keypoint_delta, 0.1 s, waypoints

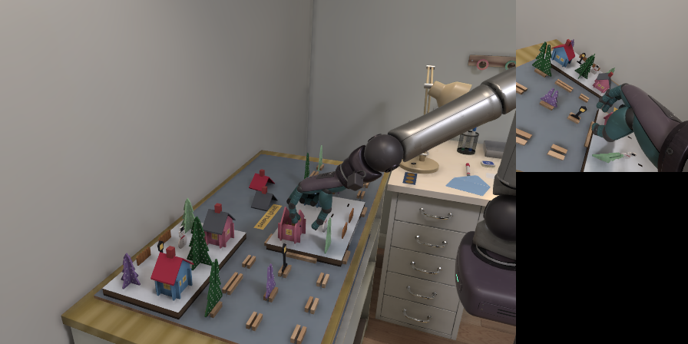R 109 480 837, -19 98 4, -90 -19 40, 31, tips 15 24 125, 24 70 125, 7 69 125, -10 41 65, -22 40 58. Base. Camera 631, 0 39 92, 100 0 0

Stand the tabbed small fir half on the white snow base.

R466505461491499503500499499t500500500i500500500m500501500r500500500l500500501 B500500500
